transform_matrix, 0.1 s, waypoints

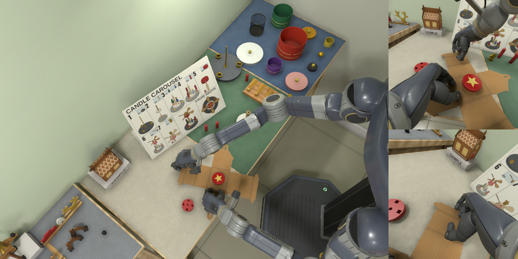R 657 -4 13, -7 26 -96, 99 -6 -9, 23, tips 17 21 106, 16 75 108, 6 43 74, -10 40 66, -21 39 59. L 518 56 15, -3 -65 -76, -100 5 0, 10, tips 16 -29 125, 15 -64 125, 6 -44 74, -10 -40 66, -21 -39 60. Base. Camera 469 409 1363, 13 -41 -90, -98 -18 -5
right matrix: 0.081 0.994 -0.068 0.657 0.963 -0.060 0.262 -0.004 0.257 -0.086 -0.963 0.013; gripper: 0.023; thumb: 0.017 0.021 0.106; index: 0.016 0.075 0.108; middle: 0.006 0.043 0.074; ring: -0.010 0.040 0.066; little: -0.021 0.039 0.059
left matrix: -0.042 -0.999 -0.034 0.518 -0.758 0.054 -0.650 0.056 0.650 -0.001 -0.760 0.015; gripper: 0.010; thumb: 0.016 -0.029 0.125; index: 0.015 -0.064 0.125; middle: 0.006 -0.044 0.074; ring: -0.010 -0.040 0.066; little: -0.021 -0.039 0.060
base: 0.000 0.000 0.000

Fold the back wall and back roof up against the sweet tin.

right matrix: 0.080 0.995 -0.065 0.652 0.961 -0.060 0.272 -0.003 0.266 -0.084 -0.960 0.027; gripper: 0.021; thumb: 0.016 0.021 0.106; index: 0.016 0.071 0.107; middle: 0.006 0.044 0.074
left matrix: -0.049 -0.998 -0.029 0.518 -0.768 0.057 -0.639 0.055 0.639 -0.009 -0.769 0.009; thumb: 0.010 -0.030 0.124; index: 0.015 -0.064 0.126; ring: -0.010 -0.040 0.067
base: 0.000 -0.001 0.000
